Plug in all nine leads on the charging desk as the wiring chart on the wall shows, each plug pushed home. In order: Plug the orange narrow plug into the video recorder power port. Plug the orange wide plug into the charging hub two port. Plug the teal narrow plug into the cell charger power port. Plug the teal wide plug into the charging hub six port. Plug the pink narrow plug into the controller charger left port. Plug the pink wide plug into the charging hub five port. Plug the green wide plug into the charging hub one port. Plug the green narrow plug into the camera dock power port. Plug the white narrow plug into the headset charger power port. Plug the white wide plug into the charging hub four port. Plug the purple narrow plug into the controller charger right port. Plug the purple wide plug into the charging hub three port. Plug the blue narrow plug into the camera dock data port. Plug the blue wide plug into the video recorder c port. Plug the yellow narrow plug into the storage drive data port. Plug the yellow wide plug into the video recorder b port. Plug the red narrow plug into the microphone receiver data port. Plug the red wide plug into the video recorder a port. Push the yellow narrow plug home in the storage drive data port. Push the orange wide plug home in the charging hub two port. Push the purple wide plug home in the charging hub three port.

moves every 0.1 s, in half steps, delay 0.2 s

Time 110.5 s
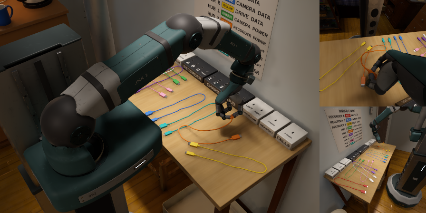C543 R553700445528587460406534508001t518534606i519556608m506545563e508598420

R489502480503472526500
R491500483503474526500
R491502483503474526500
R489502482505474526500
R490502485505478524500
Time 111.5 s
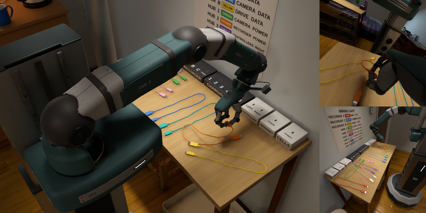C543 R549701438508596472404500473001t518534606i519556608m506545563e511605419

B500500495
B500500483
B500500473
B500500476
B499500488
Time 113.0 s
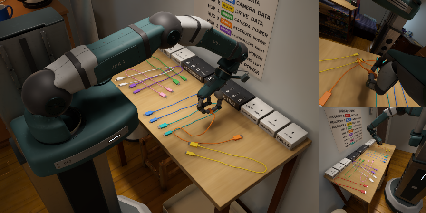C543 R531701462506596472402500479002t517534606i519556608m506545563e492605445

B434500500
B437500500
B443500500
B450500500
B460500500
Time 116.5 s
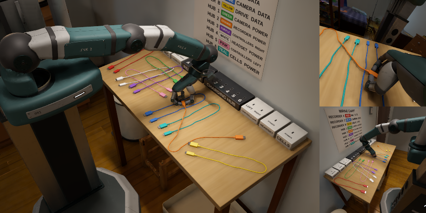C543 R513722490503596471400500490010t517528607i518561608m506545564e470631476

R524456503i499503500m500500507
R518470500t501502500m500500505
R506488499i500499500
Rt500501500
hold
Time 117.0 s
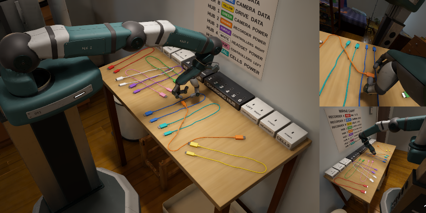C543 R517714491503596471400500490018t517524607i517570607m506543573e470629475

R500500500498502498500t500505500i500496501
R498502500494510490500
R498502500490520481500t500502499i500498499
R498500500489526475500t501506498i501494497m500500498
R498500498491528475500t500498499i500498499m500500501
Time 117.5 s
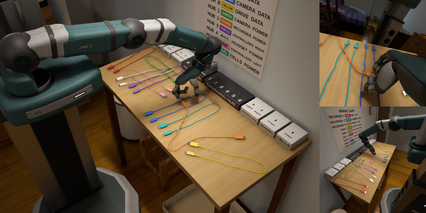C543 R517714491507594467400507498011t517528606i517566608m506543574e471624476

R497500497491528477500t500502499i501495499m500500499
R498500498493528478500t500498501i500500501m500500501
R498500498493528478500t500503499i500497499m500500498
R498500498495530478500t500499501i499503501m500500501
R499500496495530478500
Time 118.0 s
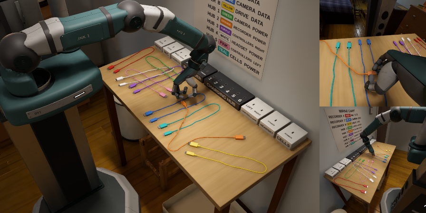C543 R516714490517588456407529522008t517530606i518562607m506543573e470610477

R499500496497530479500
R499500496497530479500
R498500498496532481500
R498500498498532481500
R498500498498532481500
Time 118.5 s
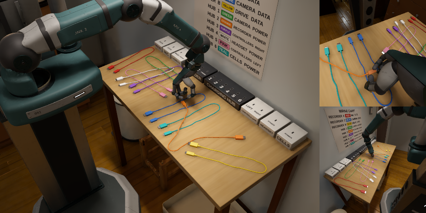C543 R516714489520582447424547545010t517529606i518565607m506543574e469601476

R499500496500532482500
R499500496500532482500
R498502498502532482500
R498502498502532482500
R498500498504532482500
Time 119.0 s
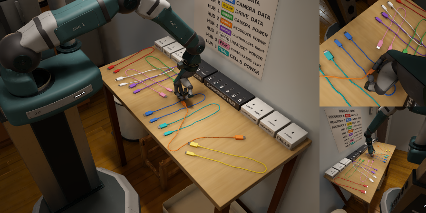C543 R516714489517579441450558564010t517529606i518565607m506543574e468594475

R498500498504534484500
R498500498504534484500
R498500498505534485500
R497500497505534485500
R497500497507532485500
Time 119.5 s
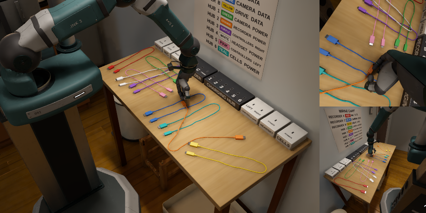C543 R515715488510579440482561577010t517529606i518565607m506543574e467588473

R497500497507532485500
R498500498509534486500
R498500498509534486500
R498500500511534486500
R496500499511532488500
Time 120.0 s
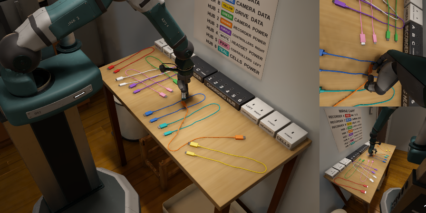C543 R514715488502583444515555582010t517529606i518565607m506543574e466583471

R497502497511532488500
R497500497513534489500
R498500498513534487500
R497500497515532489500
R497502497515532489500
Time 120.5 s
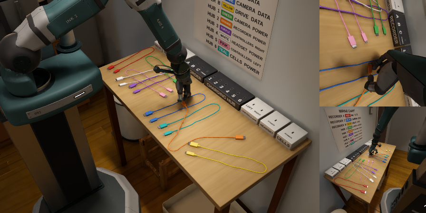C543 R513715488496589455546542578010t517529606i518565607m506543574e465580469

R496500499517532489500
R496500499517532489500
R497500497517530489500
R497502497519530490500
R497502497519530490500
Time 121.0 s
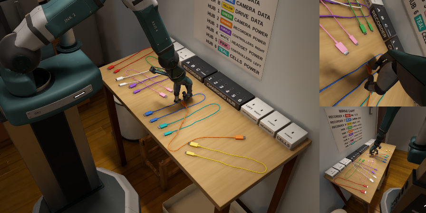C543 R512716488493595470571525566010t517529606i518565607m506543574e464577468

R497502497521530490500
R497502497521530490500
R497502497523530491500
R497502497523528491500
R497502497520526492500
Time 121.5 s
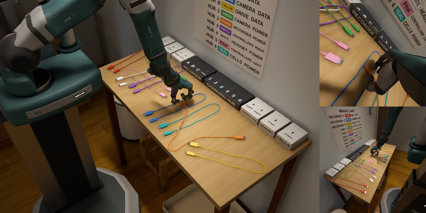C543 R512716488496600491589508546010t517529606i518565607m506543574e465578466

R497502497513516495500
R498500500
hold
hold
R516512504500502500500
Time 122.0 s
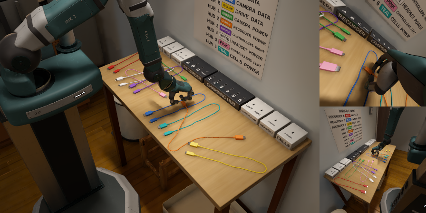C543 R511717488500600501594500535010t517529606i518565607m506543574e466579466

R527524506
R521526505500502502500
R508522502
R500516500
R500510500500500498500
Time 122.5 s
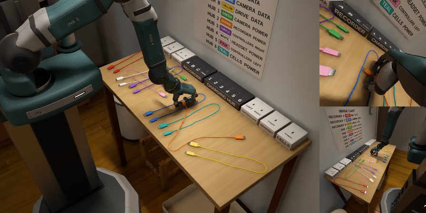C543 R515722489498600501594501534010t517529606i518565607m506543574e468584467

R500506500
hold
Ri500500501
hold
Rt500505500i500496501
R498504500
Ri500495500
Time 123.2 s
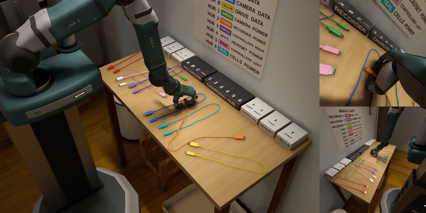C543 R515723489499600502594500534010t517529606i518564607m506543574e469585467

Ri500495500
Rt500501500
Rt500497500i500500501
Rt500500499i500499499m500500499
Rt501503498i501497498m500500497
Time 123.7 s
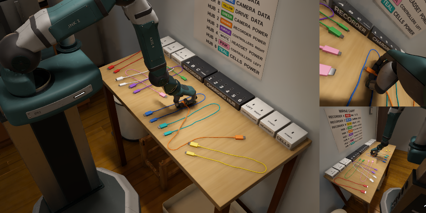C543 R516723490500600502594500534003t517533606i518559607m506543574e469585467

R498506498502502502500t501505498i501495498
R498504498507512504500m500500497
R497504497515524505500t500504499m500500497
R497504497520528504500i500495499m500500497
R497504497521530505500m500500497
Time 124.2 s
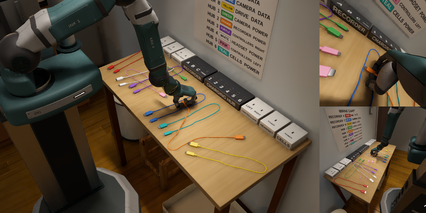C543 R515723490498600506596500528002t518534605i519558606m507543570e469586466

R498504498522530503500m500500497
R498504498524530501500
R498506498524528501500i501495498m500500497
R498506498524528501500
R497506497525528499500
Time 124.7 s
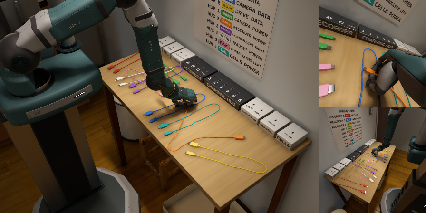C543 R515723490500596527600499502001t517534605i518558607m507543566e470587466

R497506497525526498500t501505498i501495498m500501498
R497506497526524496500
R498506500528524494500
R498506500528524492500
R498506500529522490500
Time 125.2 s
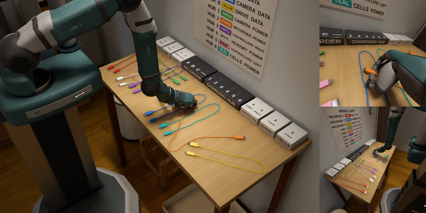C543 R515723491511588547598500478001t517535605i519558607m507544563e471592466

R498508500531520491500
R498508500531520489500
R498508498532518487500
R498508498529514488500
R498506500518508492500
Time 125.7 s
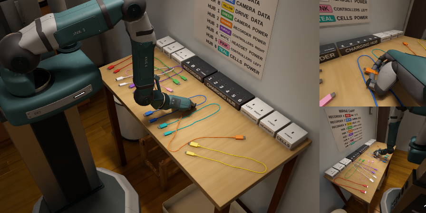C543 R516722491528570565592500460001t517535605i519558607m507544563e473601466

hold
hold
hold
hold
hold
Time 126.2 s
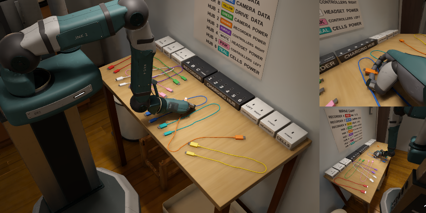C543 R516722492535562570590499456001t517535605i519558607m506544563e474604466

hold
hold
hold
R498506500492496506500m500501500
R498506500481492512500t501503499i500496498m500500502
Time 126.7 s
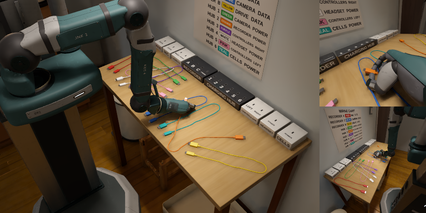C543 R516722492535562570590499456001t517535605i519558607m506544563e474604466

R498504502477488513500t500501500i499500500m500499507
R498504502477486511500t499498501i499503501m500499506
R498504502484490507500i499503501m500498508
Rt499498501i499503501m500498504
R498506500500500502500i499503501m500499503
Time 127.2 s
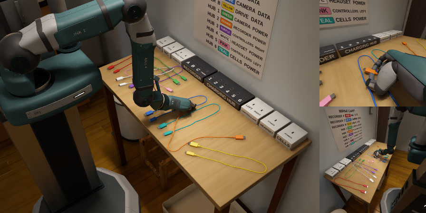C543 R516723491524576561593499464002t518534606i518559607m506543568e473597466

Ri499504501m500501502
Rt499500501i500501501m500502502
Rt499502500i500498500m500502501
Rt500504499i501495499m500501498
Rt500505498i501495498m500500497
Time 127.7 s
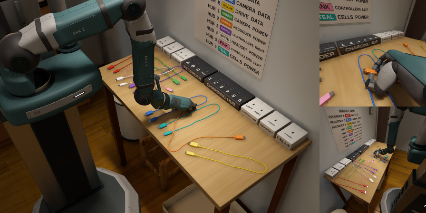C543 R516723491523576560594499465003t519534606i518560607m506543573e473597466

Rm500500497
Rt499505498m500500497
Rm500500497
Rm500500497
R500506502502500500500
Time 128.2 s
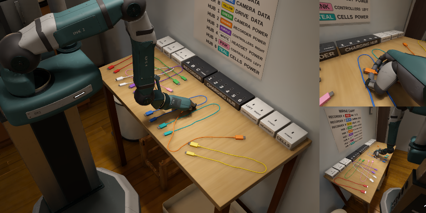C543 R516723491523576560593499464001t519535606i519559607m507543568e473597466

R500506502511506496500i500495498m500500497
R498506502520512492500
R498506502525512489500
R498506502525512489500m500501498
R498506502516508493500
hold
